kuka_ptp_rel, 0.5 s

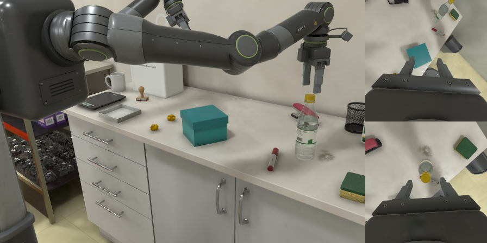R joints 58 51 38 32 -107 29, 600 -605 250, 1 0 -100, -82 -57 -1, 73. L joints 81 -13 46 40 -103 162, 622 -172 369, -5 -54 -84, -88 -38 30, 58. Torso joints 862. Camera -450 -821 571, 77 51 -39, 53 -84 -5

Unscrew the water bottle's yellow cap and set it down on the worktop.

R: PTP_REL {A1 -0.24, A2 0.08, A3 0.58, A4 0.28, A5 -0.26, A6 0.60}
R: GRIP(63.8)
